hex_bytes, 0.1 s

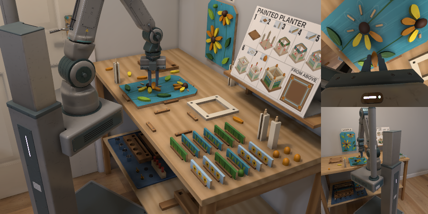R -35 662 1449, 1 100 -1, 100 -1 -1, 19. Base. Camera 739, 0 48 88, 100 1 0

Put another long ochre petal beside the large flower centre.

92C7D380D8037F57C7FFF800800800
